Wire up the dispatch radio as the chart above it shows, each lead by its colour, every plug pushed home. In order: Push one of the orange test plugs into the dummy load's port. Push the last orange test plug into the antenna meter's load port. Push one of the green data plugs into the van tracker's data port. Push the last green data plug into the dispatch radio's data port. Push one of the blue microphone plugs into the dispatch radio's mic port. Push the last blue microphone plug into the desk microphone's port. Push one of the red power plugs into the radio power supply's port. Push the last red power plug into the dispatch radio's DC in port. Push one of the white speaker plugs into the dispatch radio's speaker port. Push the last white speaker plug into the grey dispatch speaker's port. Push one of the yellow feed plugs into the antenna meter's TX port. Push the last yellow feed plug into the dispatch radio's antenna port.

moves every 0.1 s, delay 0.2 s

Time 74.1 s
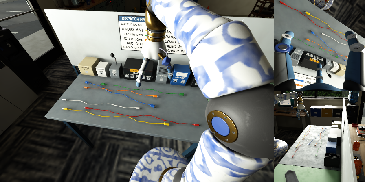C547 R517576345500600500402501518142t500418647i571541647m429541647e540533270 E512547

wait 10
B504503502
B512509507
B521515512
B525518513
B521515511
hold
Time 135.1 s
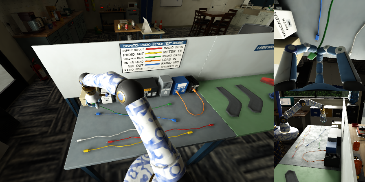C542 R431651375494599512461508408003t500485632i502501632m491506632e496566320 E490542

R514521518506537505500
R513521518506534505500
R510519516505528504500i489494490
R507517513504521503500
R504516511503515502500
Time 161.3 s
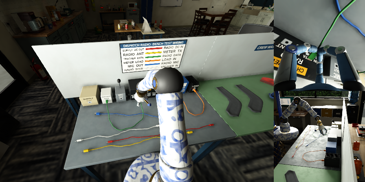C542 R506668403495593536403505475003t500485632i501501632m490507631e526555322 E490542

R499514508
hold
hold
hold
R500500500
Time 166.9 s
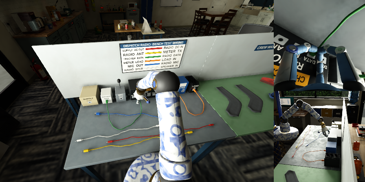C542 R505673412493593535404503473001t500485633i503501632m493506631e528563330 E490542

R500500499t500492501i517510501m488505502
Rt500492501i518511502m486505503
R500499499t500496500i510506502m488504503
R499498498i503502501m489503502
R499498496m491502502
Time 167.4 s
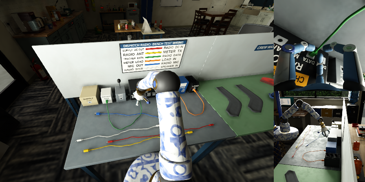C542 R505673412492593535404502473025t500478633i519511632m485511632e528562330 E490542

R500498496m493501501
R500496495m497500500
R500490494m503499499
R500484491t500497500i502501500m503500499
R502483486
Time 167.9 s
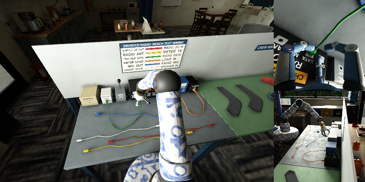C542 R505671409492593535404502473033t500477632i520511633m475512633e528561328 E490542

R504485481
R509484474499505500500
R516482469498512500500
R527484468495523501500
R537488472493534502500
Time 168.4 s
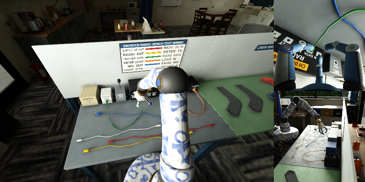C542 R507664401493593535403502475034t500474632i522512633m478513633e529553319 E490542

R544492476492542503500
R546494479492545503500
R548497480492547504500
R549500480492547505500
R549504480493547506500
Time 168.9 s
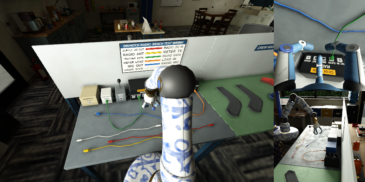C542 R526658387508596525406499535034t500474632i522512633m478513633e528545309 E490542

R549508480495547506500
R549512480496547507500
R549515480497546508500
R547517481498543508500
R543518483499539507500
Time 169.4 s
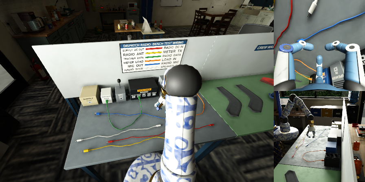C542 R552661377510599506465498594034t500474632i522512633m478513633e533546311 E490542

R532520486499530505500
R522521491499521503500
R510521496500510502500
R503519499500503501500
R500512499
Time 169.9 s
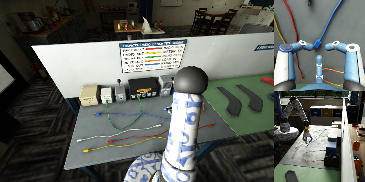C542 R570671369501600500526500596034t500474632i522512633m478513633e542551318 E490542

hold
R500500500
hold
hold
hold
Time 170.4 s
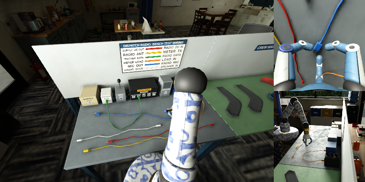C542 R571676368500600500529500596034t500474632i522512633m478513633e543554321 E490542

R499500500
R497501501
R495501502
R494501502
R494501502
R494502502500500499500
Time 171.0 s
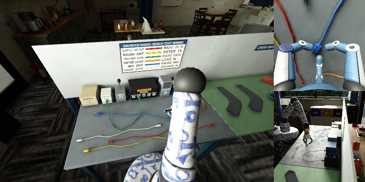C542 R570676369500600500529500596034t500474632i522512633m478513633e543554321 E490542

R495501502
R495502501
R497503501
R499505501
R500506500
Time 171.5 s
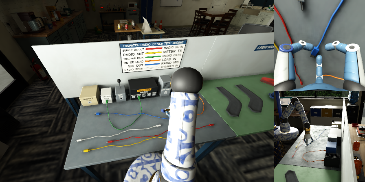C542 R567677370501600500529500596034t500474632i522512633m478513633e541554321 E490542

R500506500
R500505500
R500505500
R500506500
R500506500
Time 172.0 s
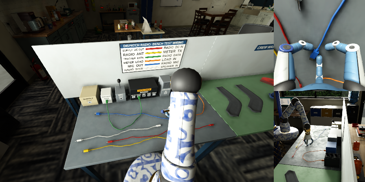C542 R567680370501600500529500596034t500474632i522512633m478513633e541556323 E490542

R500500500
hold
hold
hold
hold
hold
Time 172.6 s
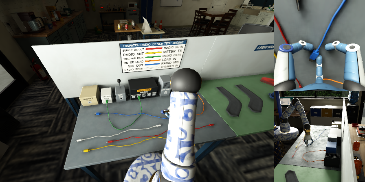C542 R567681370501600500529500596034t500474632i522512632m478512632e542556324 E490542

Rt500502500i499500500m501499500
Rt500505500i496498500m504498500
R500499499
Rt500504500i496498500m504498500
Rt500503500i496498500m504498500
Rt500503500i496498500m504498500
Rt500503500i496497500m504498500
Rt500499500i496497500m504497500
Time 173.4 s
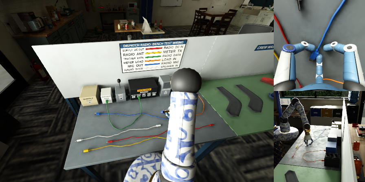C542 R567681370501600500529500596024t500480632i517510632m483510632e542556323 E490542

Rt500498500i496497500m504497500
Ri496498500m505497500
Ri496498500m505497499
Ri496498500m505496499
Ri496498500m505496499
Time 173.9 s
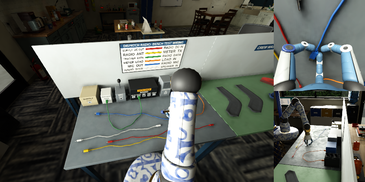C542 R567681370501600500529500596017t500480633i512506633m487508633e541556323 E490542

Ri495498500m504497500
Ri496498500m505497500
Rt500503499i498499498m502498498
Rt500507497i495497494m506496494
Rt500512495i489494491m511493490
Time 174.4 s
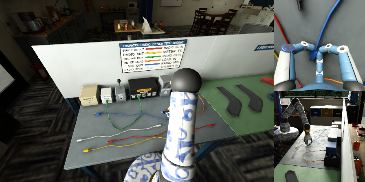C542 R567681370501600500529500596009t500479633i506503633m493505634e541556323 E490542

Rt500511494i489494491m512492489
Rm511491491
Rt500509495m511491491
Rt500508496i491497494m510491492
Rt500506497i493498496m508492494
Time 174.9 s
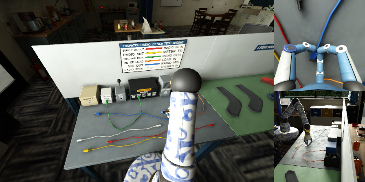C542 R567681370501600500529500596003t500483632i504500630m494506632e542556323 E490542

hold
hold
Rt500507496m509492493
hold
hold
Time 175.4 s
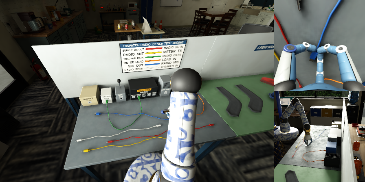C542 R567681370501600500529500596004t500483632i504500631m494506633e542556323 E490542

hold
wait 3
R500491500
R500480500
R498468501501497499500
R494463503501493499500
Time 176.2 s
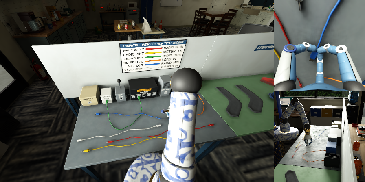C542 R567678370501600500529500596003t500483632i504500631m495506633e541555323 E490542

R487467508500485497500
R479476514501477495500t500508496i491497494m510491492
R472485518501470493500t500509495i490497493m511491491
R469490519502466492500t500508496i491497494m510491492
R468493520503464492500t500507496i492498495m509492493
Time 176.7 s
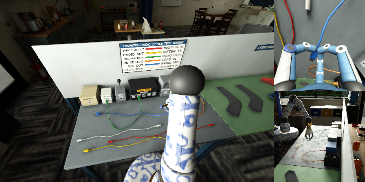C542 R561663374506600503503497600003t500483632i504500631m495506633e537548314 E490542

R467495521503463492500t500504498i496500498m505494496
R466497521504463493500
R466498521505463494500
R467499520506462495500i495500497
R467500521507462495500
